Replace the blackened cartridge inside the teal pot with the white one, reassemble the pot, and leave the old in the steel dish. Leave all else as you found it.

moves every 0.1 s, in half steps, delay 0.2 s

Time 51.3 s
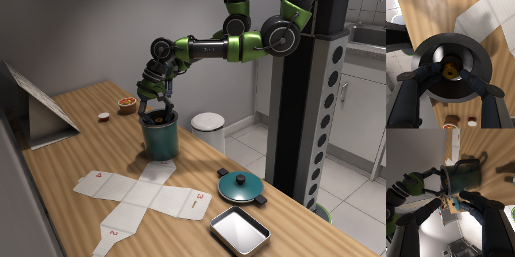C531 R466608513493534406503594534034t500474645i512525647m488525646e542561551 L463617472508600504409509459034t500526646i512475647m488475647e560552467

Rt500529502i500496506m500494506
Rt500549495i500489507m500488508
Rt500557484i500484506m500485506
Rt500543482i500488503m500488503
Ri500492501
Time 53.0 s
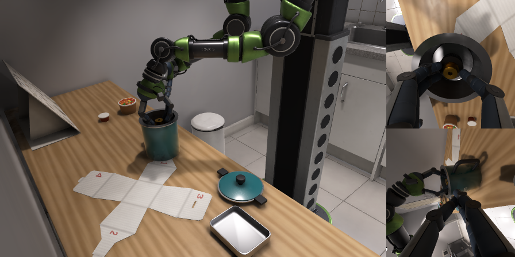C531 R466608513493534406503594534000t500509647i512513656m488516656e542561551 L463617472508600504409509459034t500526646i512475647m488475647e560552467

Rt500491500
Rt500491499
Rt500489501
Rt500486502
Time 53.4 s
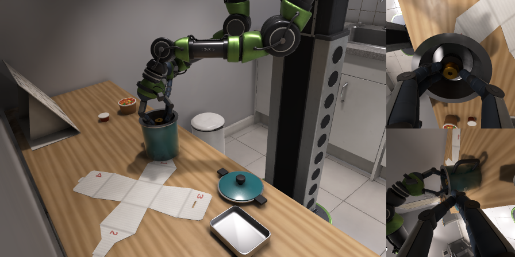C531 R466608513493534406503594534000t500500647i512510655m488516656e542561551 L463617472508600504409509459034t500526646i512475647m488475647e560552467

Rt500483503 Lt500495500i500504500m500504500
Rt500483502 L504500501t500494500i500505500m500505500
Rt500483501 Lt500494500i500505500m500505500
Rt500483500 Lt500494500i500505500m500505500
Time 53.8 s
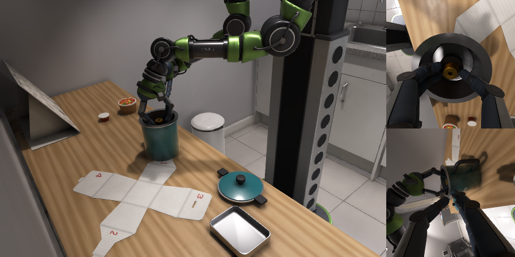C531 R466608513493534406503594534012t500483649i512510655m488516656e542561551 L463617472508600504409509459030t500524646i512477647m488477647e560552467

Rt500483499 Lt500499500i500505500m500505500
Rt500482499 Lt500496498i500502499m500502499
Rt500482498 Lt500492496i500505498m500505498
Rt500482497 Lt500486494i500507497m500507497
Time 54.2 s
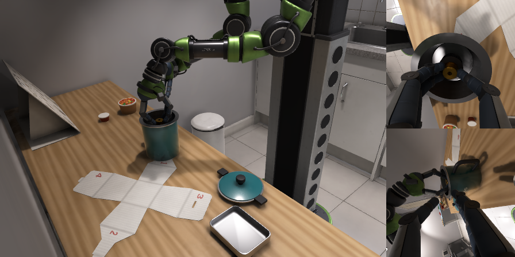C531 R466608513493534406503594534033t500463649i512510655m488516656e542561551 L463617472508600504409509459021t500520646i512482647m488482647e560552467

Rt500487497 Lt500487495i500508497m500508497
Li500509497m500509497
hold
hold
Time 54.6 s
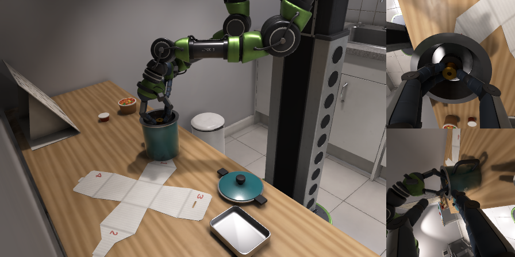C531 R466608513493534406503594534052t500444646i512510655m488516656e542561551 L463617472509600504409509459019t500518644i512482646m488482646e560552467

L504498501500498500500
L502500498500484500500
L504504499500464500500
L504506499500428500500
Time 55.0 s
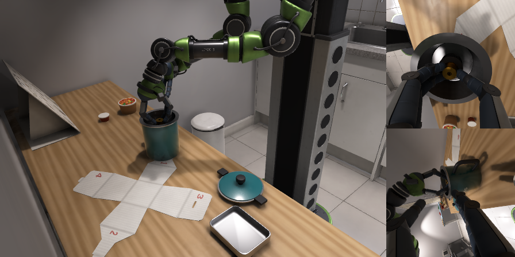C531 R466608513493534406503594534054t500442646i512510655m488516656e542561551 L463617472508600504410509457019t500518644i512482646m488483646e560552467

L506504499500392500500
L506504499500368498500
L506504501500360498500
L504504501500358498500
